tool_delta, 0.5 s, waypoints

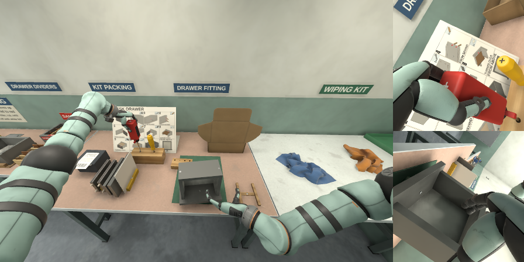R 100 490 274, -10 26 96, -99 0 -10, 81, tips 12 -18 99, 18 97 99, 3 98 101. L -346 391 573, 0 100 5, -58 4 -81, 27, tips 38 -19 102, 15 -62 105, 3 -55 104. Base. Camera 631, 0 59 81, 100 0 0

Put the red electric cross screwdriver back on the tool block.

R499499501500500500499t500500500i500500500m500500500 L502502545500500500485t490460481i501531487m501509495 B500500500
